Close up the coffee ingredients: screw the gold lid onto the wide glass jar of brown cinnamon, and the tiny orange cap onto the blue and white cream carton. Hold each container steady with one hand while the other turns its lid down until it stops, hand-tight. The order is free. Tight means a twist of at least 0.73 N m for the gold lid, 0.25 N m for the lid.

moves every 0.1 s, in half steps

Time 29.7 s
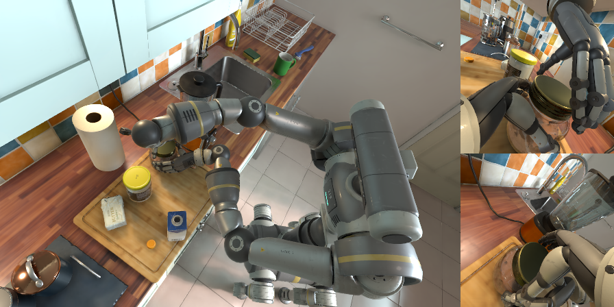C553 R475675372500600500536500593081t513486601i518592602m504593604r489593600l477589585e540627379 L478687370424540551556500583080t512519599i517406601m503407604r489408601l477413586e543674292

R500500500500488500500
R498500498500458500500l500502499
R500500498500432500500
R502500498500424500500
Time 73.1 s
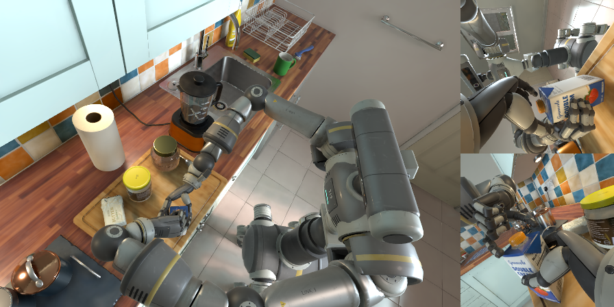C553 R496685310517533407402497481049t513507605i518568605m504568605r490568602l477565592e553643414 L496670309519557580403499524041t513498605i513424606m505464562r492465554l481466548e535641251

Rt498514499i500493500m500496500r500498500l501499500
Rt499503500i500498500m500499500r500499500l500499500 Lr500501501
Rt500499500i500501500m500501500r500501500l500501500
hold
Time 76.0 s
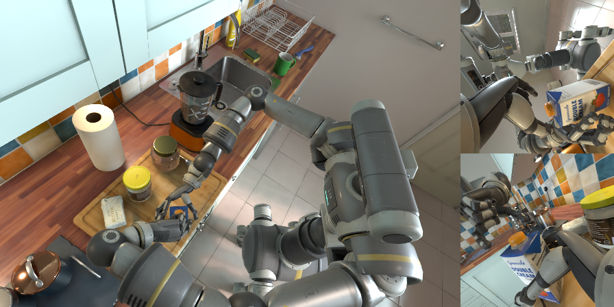C553 R496685310517533407402497481081t513483599i518592603m503596602r490596598l476593582e553643414 L496666305520558579403500525041t513498605i513424606m505464562r492466555l482467550e536637247

R501500506500502500500 L508458446500478500500e528508428
R500498512500504500500 L512460443500476500500
R500494522500508500500 L513462449500476500500
R503488530500508500500e544578541 L511466457500480500500
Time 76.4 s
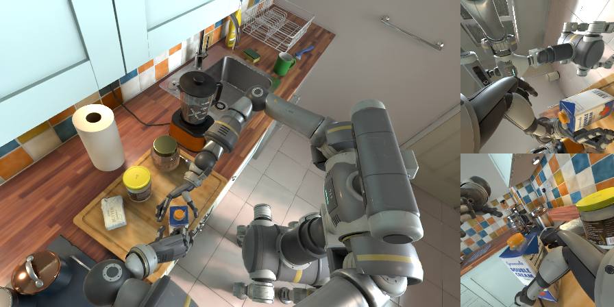C553 R496684312515533407402497483081t513483599i518592603m503596602r490596598l476593582e556648418 L498657294507558581400500509041t513498605i513424606m505464562r492466555l482467550e543637232

R509490541500510500500e558600542 L507478472500486500500
R512486547500512500500e564590537 L503488483502492500500
R522482553500516500500e566568537 L501494492
R538472552498516500500
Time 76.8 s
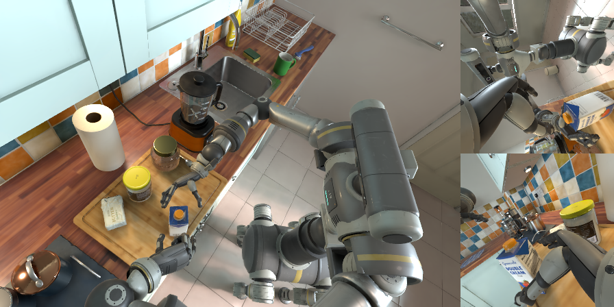C553 R498682321508534406400497491081t513483599i518592603m503596602r490596598l476593582e569666426 L499653288499557582400500499041t513498605i513424606m505464562r492466555l482467550e546637226

R554470553498514500500
R562470552500514500500
R559472546500512502500
R552476539500510500500i500503498
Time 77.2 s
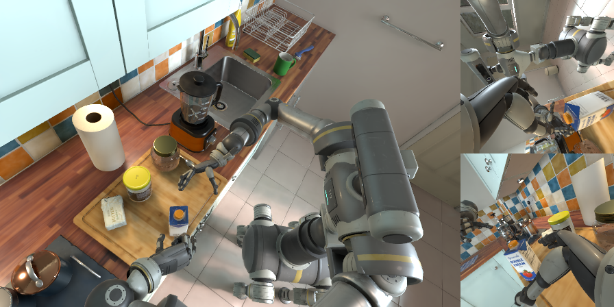C553 R511675333496534406400497503081t513483599i518592603m503596602r490596598l476593582e584671435 L499653288499557582400500500041t513498605i513424606m505464562r492466555l482467550e546637226

R536484528500506500500i500503498
R523490516498504500500i500503498
R509496506
R502498502500500500500
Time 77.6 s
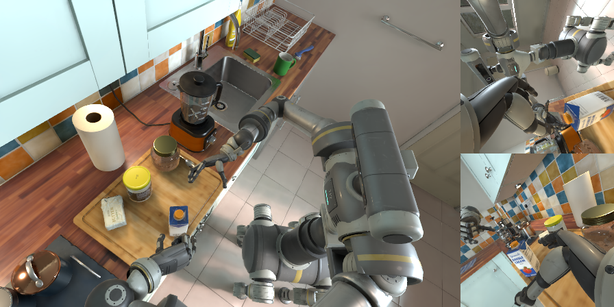C553 R516672337492533406400497507081t513483599i518592603m503596602r490596598l476593582e591670439 L499653288500557582400500500041t513498605i513424606m505464562r492466555l482467550e546637226

R500500500
hold
hold
hold
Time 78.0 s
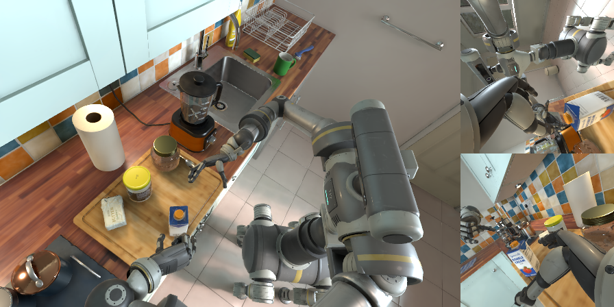C553 R517672337492533406400496507081t513483599i518592603m503596602r490596598l476593582e590670439 L499653288499557582400500500041t513498605i513424606m505464562r492466555l482467550e546637226

hold
hold
hold
hold
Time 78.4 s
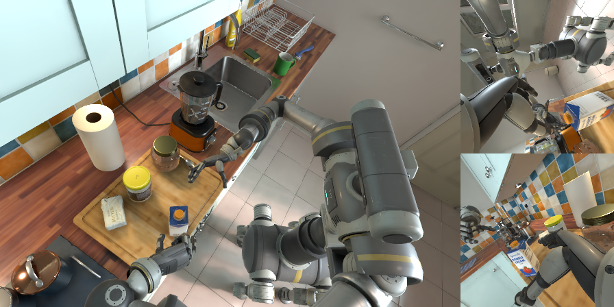C553 R516672337492533406400497507081t513483599i518592603m503596602r490596598l476593582e590670439 L499653288499557582400500500041t513498605i513424606m505464562r492466555l482467550e546637226

hold
hold
hold
Ri500503498
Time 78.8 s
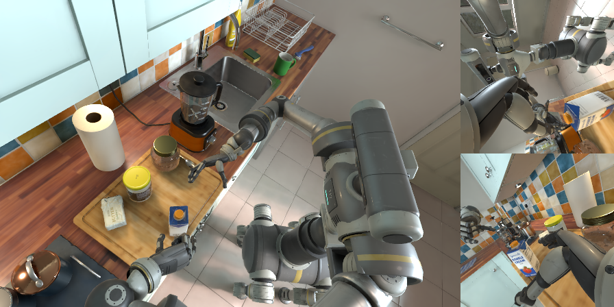C553 R516672337492533406400497507081t513483599i518592603m503596602r490596598l476593582e590670439 L499653288499557582400500500041t513498605i513424606m505464562r492466555l482467550e546637226

Ri500503498
Ri500503498
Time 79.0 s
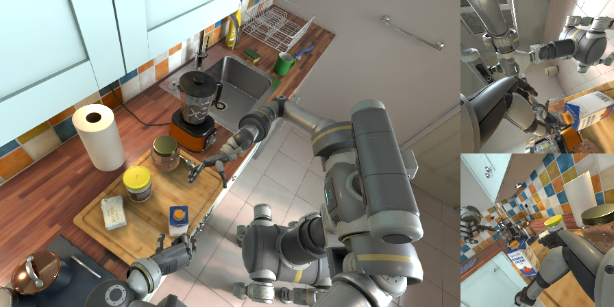C553 R516672337492533406400497507081t513483599i518592603m503596602r490596598l476593582e590670439 L499653288499557582400500500041t513498605i513424606m505464562r492466555l482467550e546637226

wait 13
Ri500503498
Ri500503498
Ri500503498
done
